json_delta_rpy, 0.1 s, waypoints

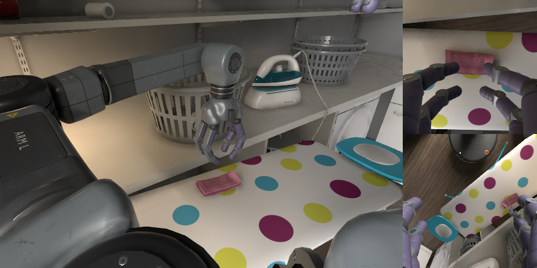R 449 -52 465, 0 0 -100, 0 100 0, 151, tips 22 -87 176, 22 87 176, -22 87 176, -22 -87 176. L 616 253 76, 1 0 -100, 63 -78 0, 36, tips 22 29 175, 22 -26 174, -22 -23 174, -22 27 175. Camera 15 187 464, 86 17 -47, 19 -98 -1

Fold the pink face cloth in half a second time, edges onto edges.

{"right": {"position": {"x": 0.2, "y": -0.7, "z": 0.0}}, "left": {"position": {"x": -1.2, "y": 0.2, "z": -0.3}, "rotation": {"roll": -0.1, "pitch": 0.4, "yaw": -0.2}, "grip": 0.20, "thumb": {"thumb_x": 0.0, "thumb_y": 0.0, "thumb_z": 1.0}, "index": {"index_x": 0.0, "index_y": -2.0, "index_z": 2.0}, "middle": {"middle_x": 0.0, "middle_y": -6.0, "middle_z": 2.0}, "ring": {"ring_x": 0.0, "ring_y": 2.0, "ring_z": 1.0}}}
